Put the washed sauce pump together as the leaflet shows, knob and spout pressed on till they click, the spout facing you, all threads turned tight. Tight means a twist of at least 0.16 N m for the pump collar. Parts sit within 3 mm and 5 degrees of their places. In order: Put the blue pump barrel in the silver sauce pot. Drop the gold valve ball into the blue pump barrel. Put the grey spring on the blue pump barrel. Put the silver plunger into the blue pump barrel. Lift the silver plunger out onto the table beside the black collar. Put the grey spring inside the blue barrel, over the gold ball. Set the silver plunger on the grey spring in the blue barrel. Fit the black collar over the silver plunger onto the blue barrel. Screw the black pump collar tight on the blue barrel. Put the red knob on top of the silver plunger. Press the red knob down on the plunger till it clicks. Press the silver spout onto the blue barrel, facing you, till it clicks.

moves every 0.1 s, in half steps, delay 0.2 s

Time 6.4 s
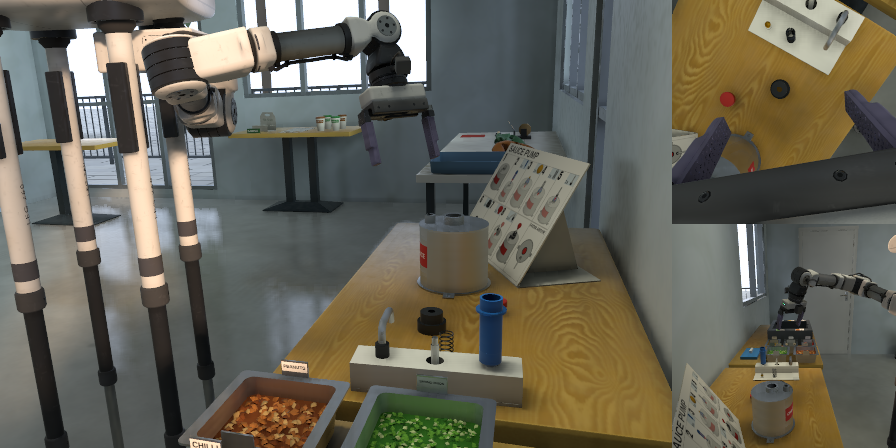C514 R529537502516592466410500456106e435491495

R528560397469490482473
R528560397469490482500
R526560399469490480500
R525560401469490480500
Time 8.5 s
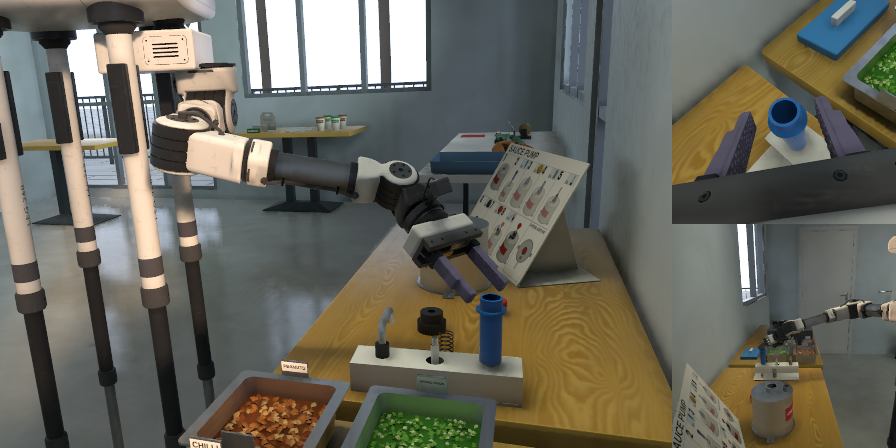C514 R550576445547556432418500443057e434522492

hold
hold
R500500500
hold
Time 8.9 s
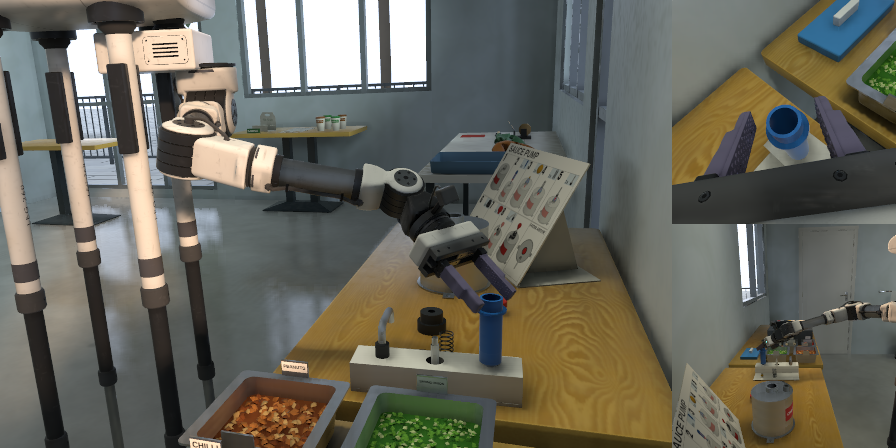C514 R552578442548556432418501443052e437524492

hold
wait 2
R500478500
R502456502
R501438504500498500500e493456497
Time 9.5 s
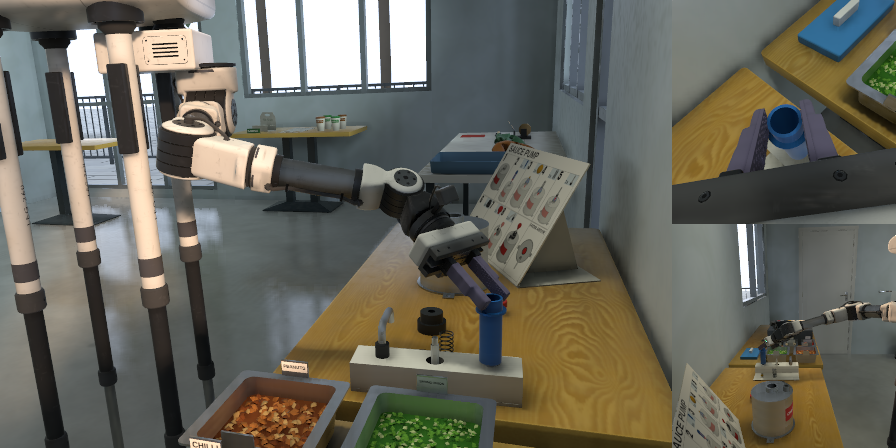C514 R552578442548556432418501443030e437524492

R500436510498496502500
R506440544500486500500
R511450580500478500500
R512458604500470500500e474468499
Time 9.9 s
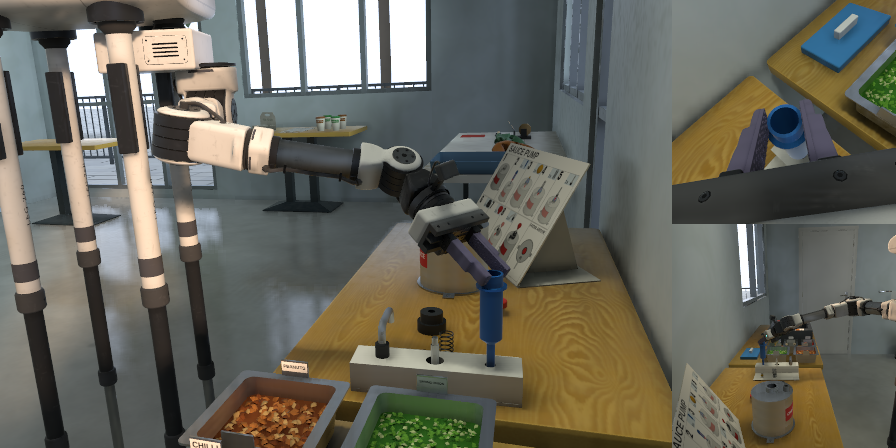C514 R552567443549556433419500441030e435517492

R513462612500468500500e478468500
R514464619500468500500e484470501
R514466619500468500500e487474502
R513468621500468500500e491474502
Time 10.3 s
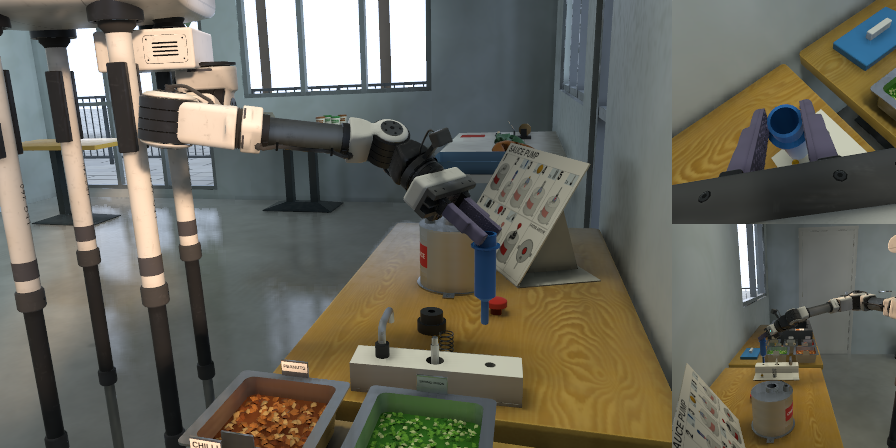C514 R554558462560556443431500428030e430510492

R513468621500468500500e496474501
R513470621500468500500e504472503
R513468621500468500500
R511472620500466500500
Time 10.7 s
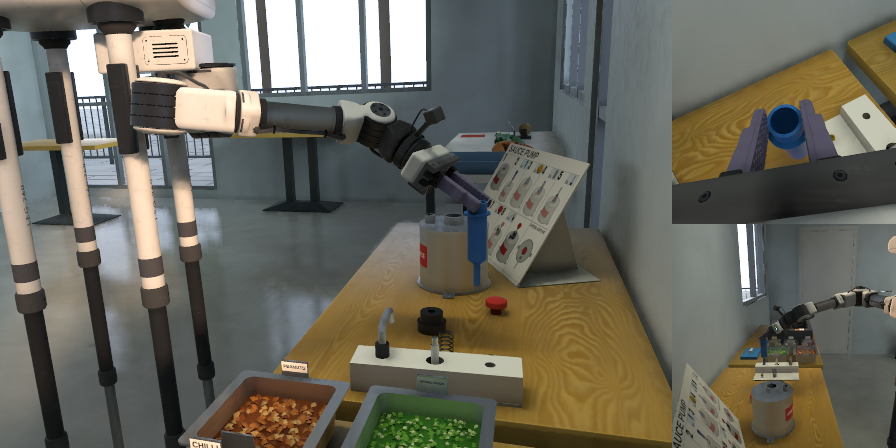C514 R557551486571555457448500414030e428505492

R511470620500468500500e514474503
R511470620500468500500e520470504
R511472622502468500500e526472505
R509474622500468500500e529478506
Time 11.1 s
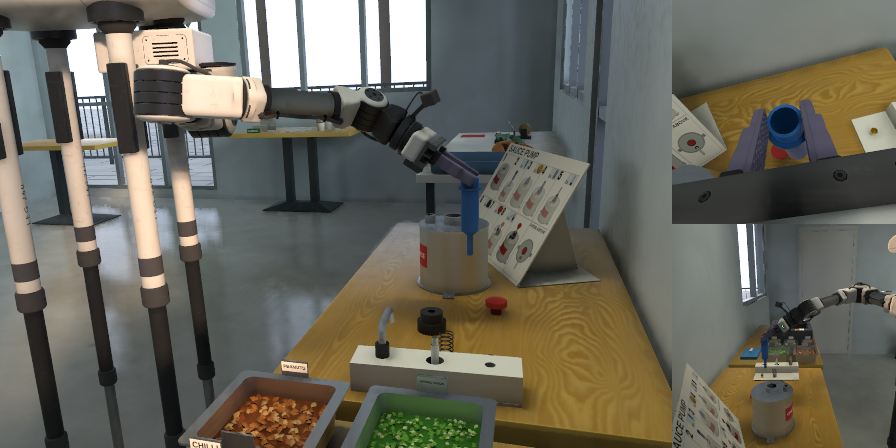C514 R560545511579555474469500405030e430500493

R509476620500468500500e537474509
R508480607500472500500
R507482591500476500500
R505488568500482500500
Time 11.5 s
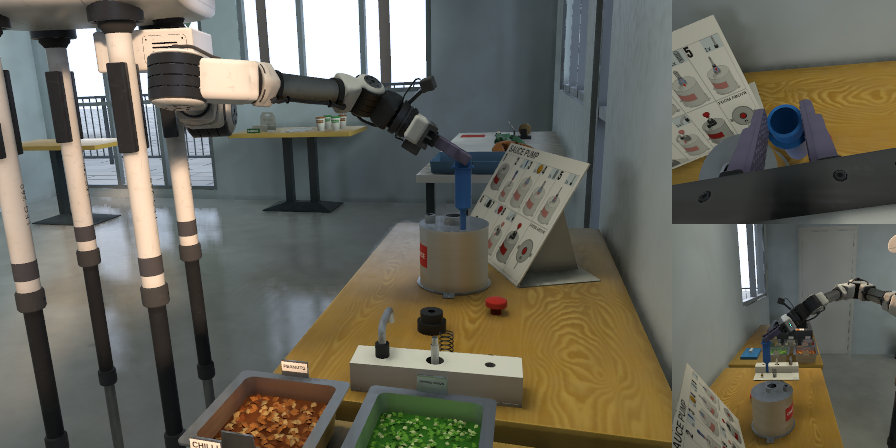C514 R562540535583555492491500400030e437495494

R503492545500488500500
R502496523502494500500
hold
hold
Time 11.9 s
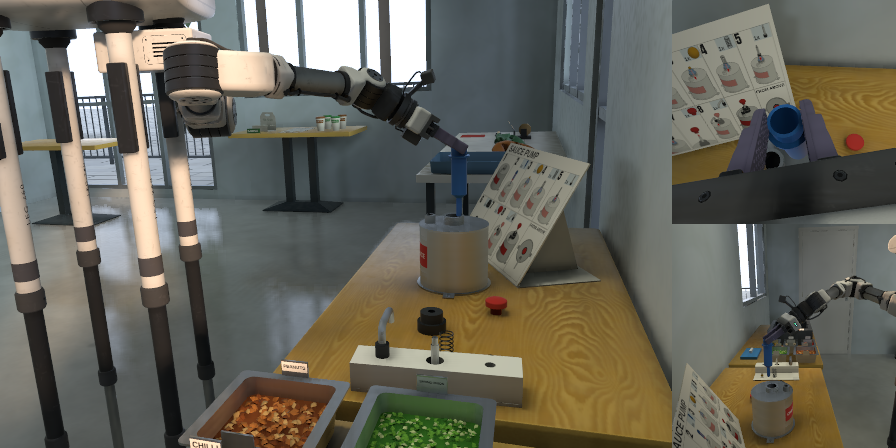C514 R564537550583556503504500400030e443493495

hold
R500496522e515492505
R499494545e531494508
R499498559502500498500e539504508
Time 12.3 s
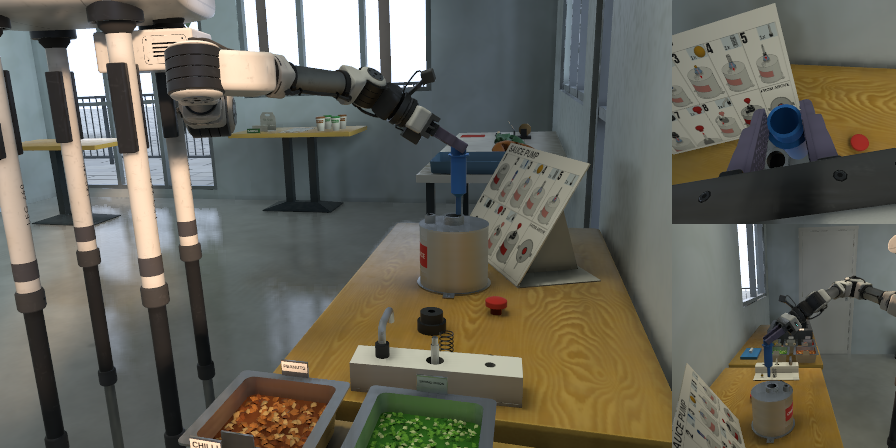C514 R564537551583556504505500400030e443493495

R498506553
R498520532
R499534514
R502548500
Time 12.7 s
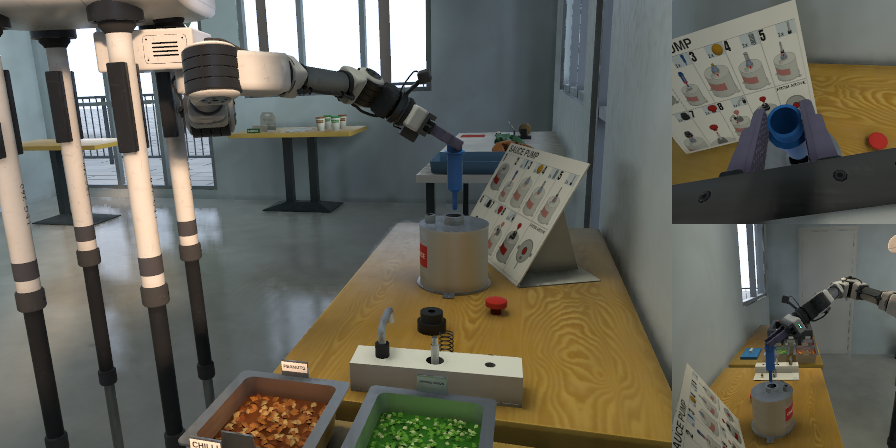C514 R563537562583555505505501400030e450494496

R500556498e507542495
R500552498e503536494
R500542500
R500536500
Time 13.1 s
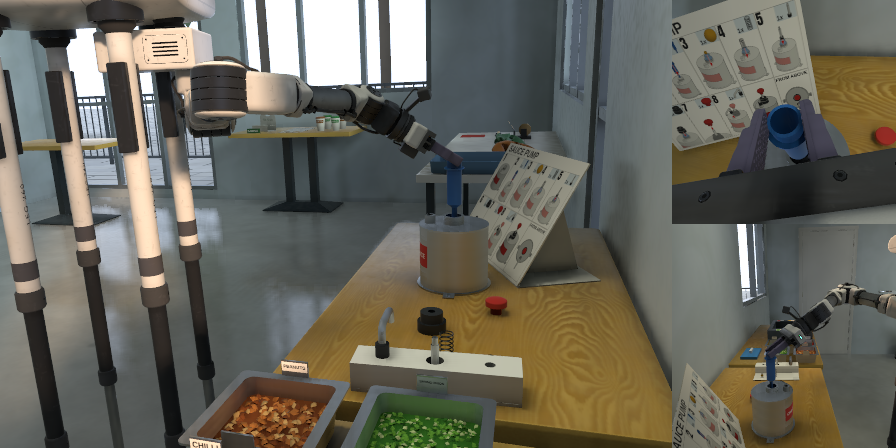C514 R564547563583555505505502400030e452501496

R500534500
R500534500
R500532500
R498520500
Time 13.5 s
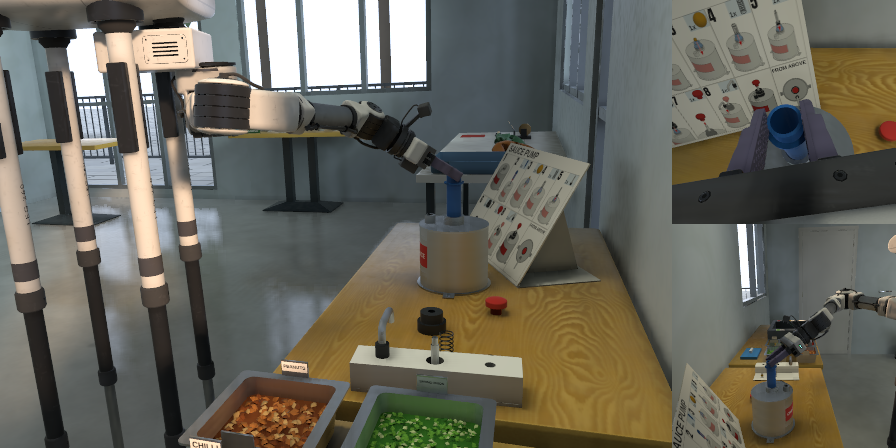C514 R564554563583555505505502400030e453508495

hold
R500500500
hold
hold
R500508502
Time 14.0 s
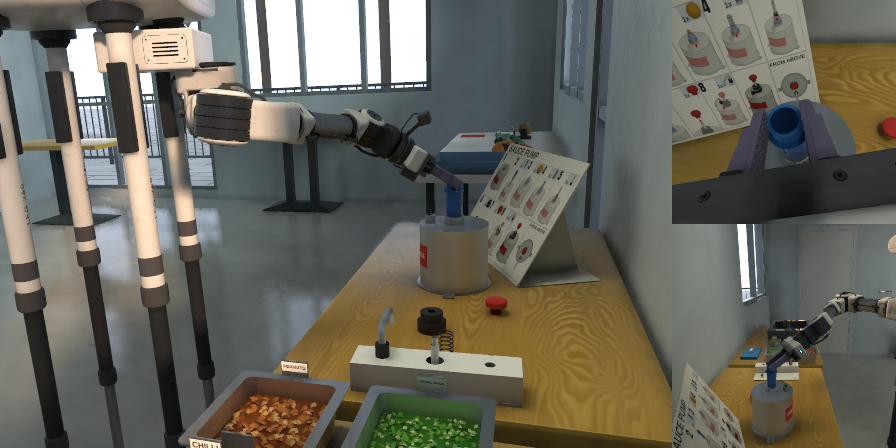C514 R563558563583555505505501400030e453512495

R500520502e500510498
R500532502
R500538500
R500542500
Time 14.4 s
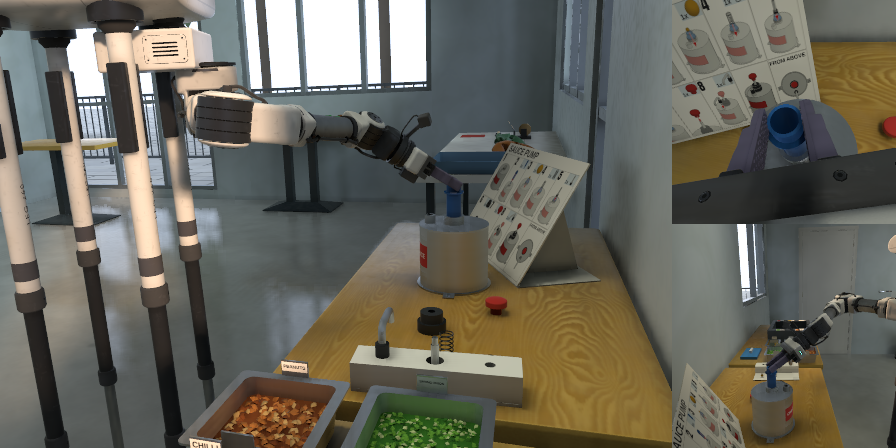C514 R563559563583555505505502400030e453513495

R500544500
R500538500e502526502
R500532500
R500518500
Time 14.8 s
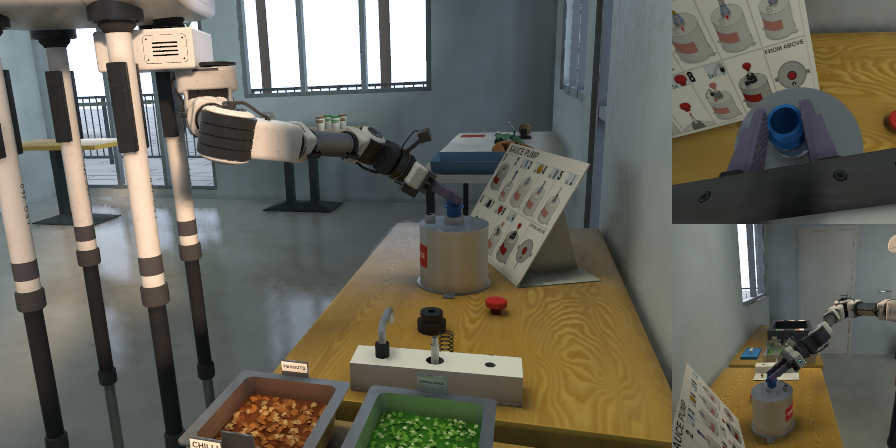C514 R564568563583555505505502400030e453520495

hold
hold
R500504500502500500513
hold
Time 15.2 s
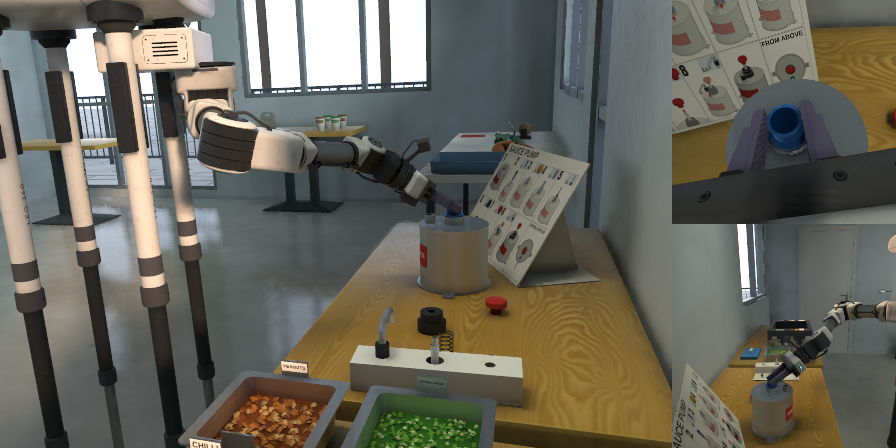C514 R564571563584555505505501400030e454523496

hold
R500504500500500502500
hold
hold
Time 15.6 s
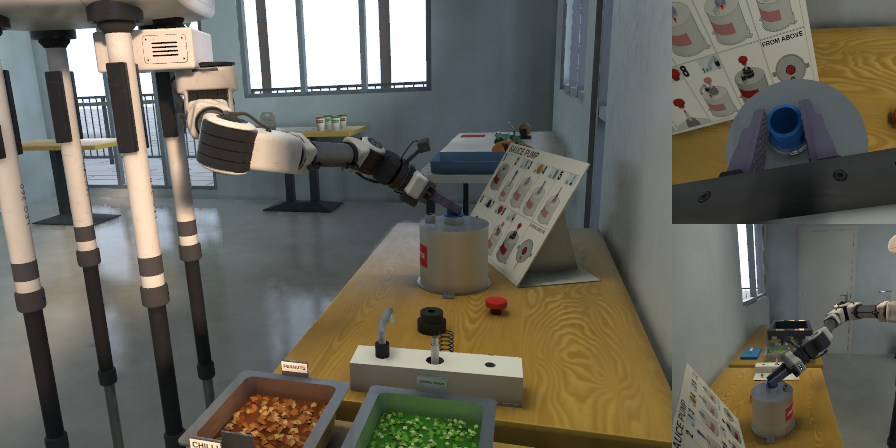C514 R564571563584554505505502400030e453523496

hold
hold
R498496500
R486482497
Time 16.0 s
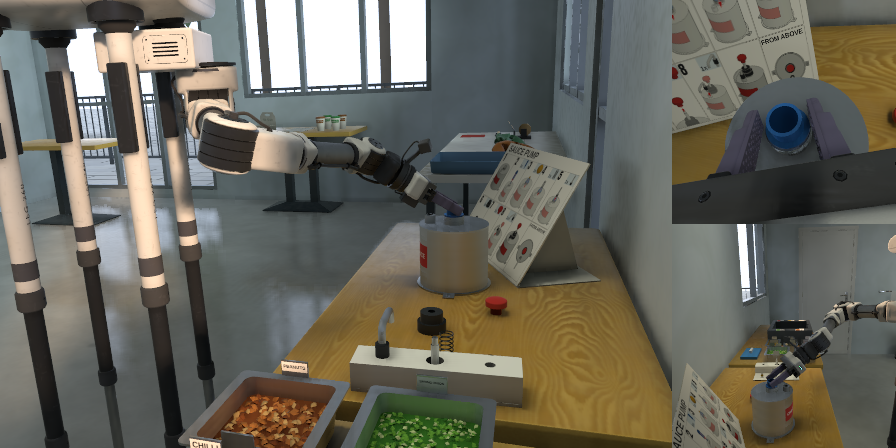C514 R564572563583555505505501400043e453523496

R477464492500502500500
R491450462500514500500e485460495
R516448430500528502500e496456497
R532454400499538504500e500462498
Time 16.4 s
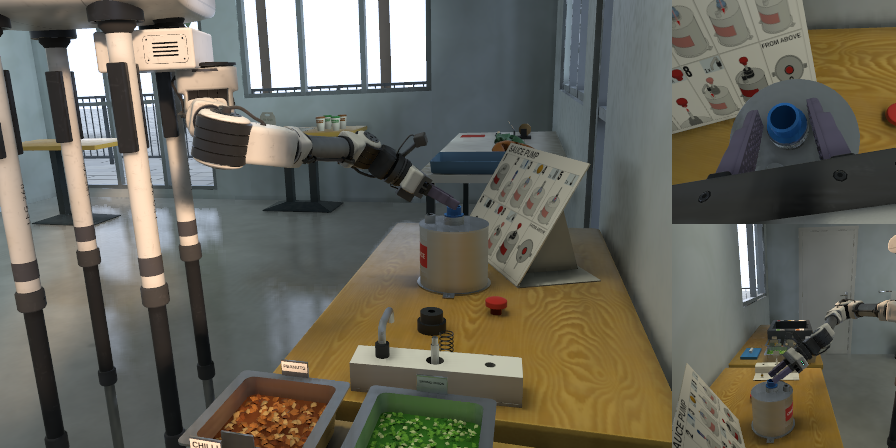C514 R561567562583555504504502400043e451521495

R530464386499540504500
R524472376499540504500
R518478375499540504494e492476498
R510484374499542504500e494476499
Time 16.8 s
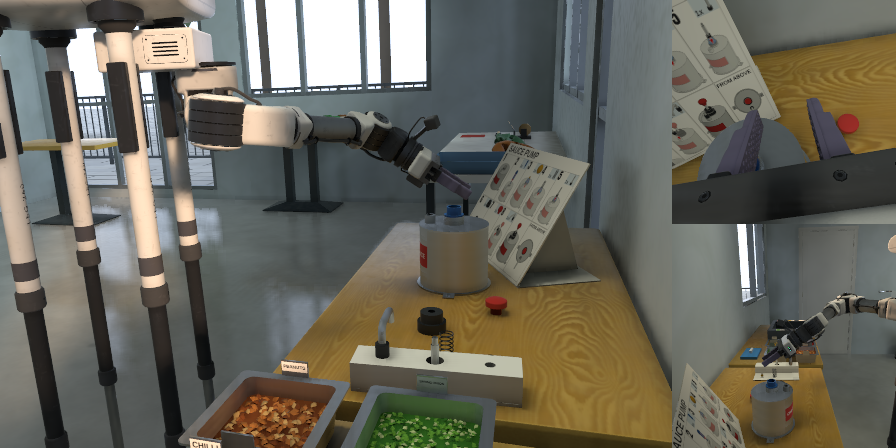C514 R566559541581557483479501402043e450513494

R504490374500542502500e492484498
R496498373502540502500e488494498
R490510374502540502500e490502498
R485520377502540502500
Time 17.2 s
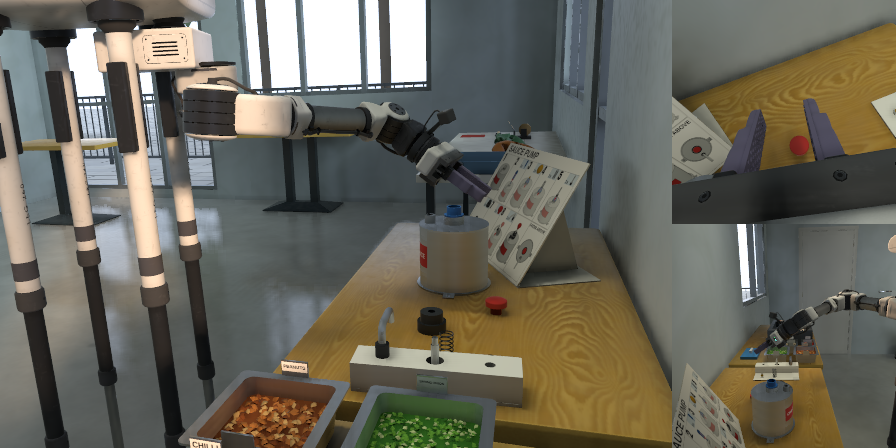C514 R567556516571558461452500412037e448509494

R478536382502540502500
R474552391502540502500
R470568401502542502500
R471586419504542503500e517546505
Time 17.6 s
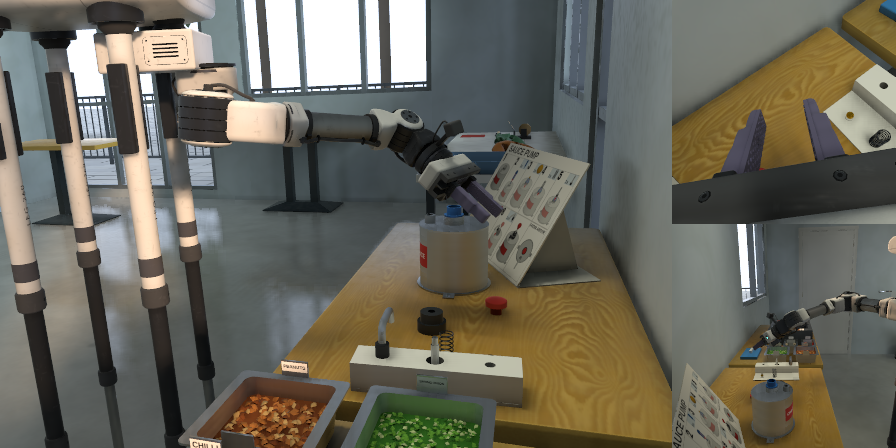C514 R564561491557561444430500429037e446512493

R472598433504540503500e525550509
R475606450502540502500e532560514
R479610463502540502500e539568520
R484604479502536502500e545550521
